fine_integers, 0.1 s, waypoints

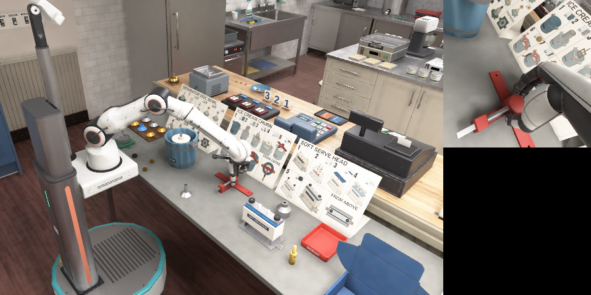R 536 -436 37, 0 0 -100, 77 64 0, 41, tips 21 32 177, 34 95 179, 9 95 179, -14 57 94, -30 56 84. Base. Camera -546 -1427 1133, 60 60 -53, 73 -69 4
53632,-43591,3658,-13261,-28420,-35,4119,2148,3235,17719,3401,9461,17861,920,9507,17862,-1449,5709,9372,-3044,5558,8413,0,0,0

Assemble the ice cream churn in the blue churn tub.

53591,-43610,3728,-13348,-28394,-34,2480,2259,5363,17244,3233,8755,17598,822,9017,17584,-1449,5809,9072,-2944,5558,8113,-16,90,-1
